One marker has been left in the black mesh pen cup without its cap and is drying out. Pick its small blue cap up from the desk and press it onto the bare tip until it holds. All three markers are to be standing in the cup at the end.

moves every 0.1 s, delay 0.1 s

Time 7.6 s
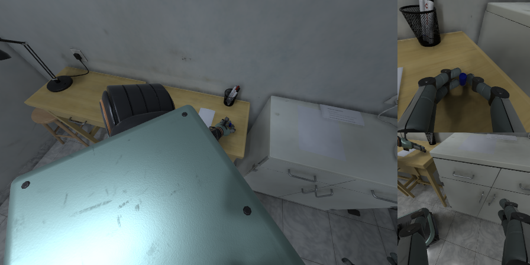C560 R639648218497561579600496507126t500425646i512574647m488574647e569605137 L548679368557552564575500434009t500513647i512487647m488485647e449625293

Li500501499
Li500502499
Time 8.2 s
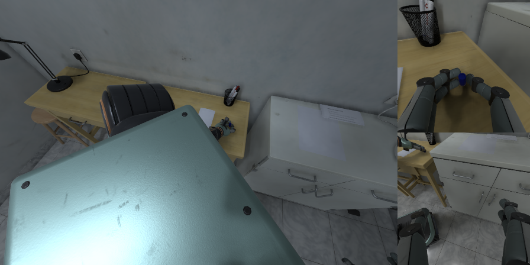C560 R639648218497561579600496507126t500425646i512574647m488574647e569605137 L548679368557552564575500434009t500512646i512486646m488485647e449625293

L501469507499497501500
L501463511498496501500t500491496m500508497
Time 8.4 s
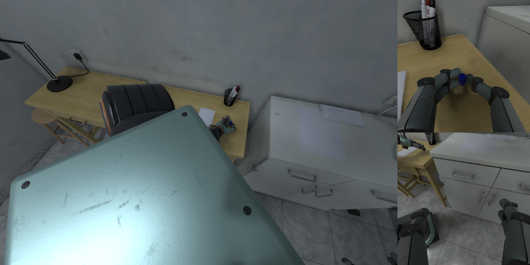C560 R639648218497561579600496507126t500425646i512574647m488574647e569605137 L549676368556552564575500434008t500511646i512487646m488485647e448624294

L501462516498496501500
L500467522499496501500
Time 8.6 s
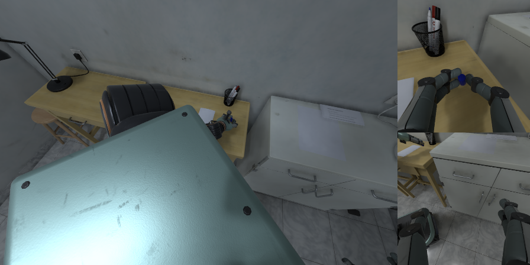C560 R639648218497561579600496507126t500425646i512574647m488574647e569605137 L549669370554553565577500436007t500510645i512488646m488486647e447623297

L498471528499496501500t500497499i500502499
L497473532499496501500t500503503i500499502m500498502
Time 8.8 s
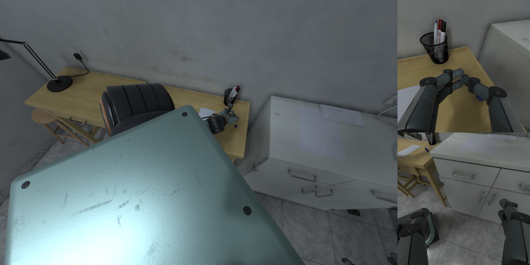C560 R639648218497561579600496507126t500425646i512574647m488574647e569605137 L549661374552554566579500439000t500503642i512492645m488492644e447622303

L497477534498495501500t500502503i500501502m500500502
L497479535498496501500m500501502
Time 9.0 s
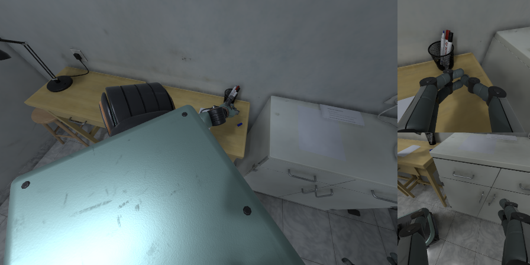C560 R639648218497561579600496507126t500425646i512574647m488574647e569605137 L549655380549555567581500441000t500503642i512492645m488492644e447619312

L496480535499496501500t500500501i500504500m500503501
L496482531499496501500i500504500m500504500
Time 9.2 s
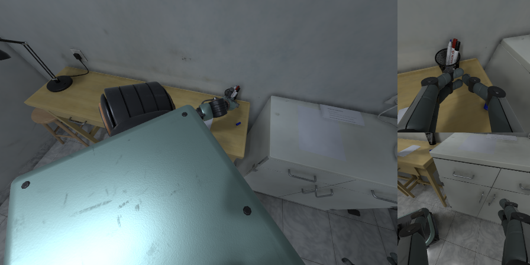C560 R639648218497561579600496507126t500425646i512574647m488574647e569605137 L548650388546557568583500444000t500505645i512492647m488491646e447616320

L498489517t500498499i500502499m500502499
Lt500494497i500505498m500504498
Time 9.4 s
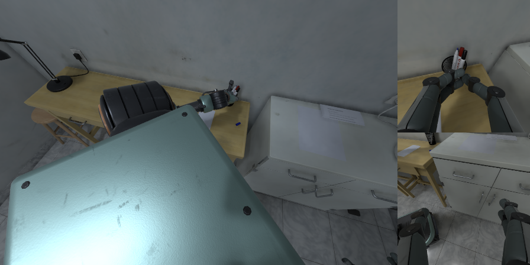C560 R639648218497561579600496507126t500425646i512574647m488574647e569605137 L547646397543558569585500447000t500505645i512494647m488493647e448613327

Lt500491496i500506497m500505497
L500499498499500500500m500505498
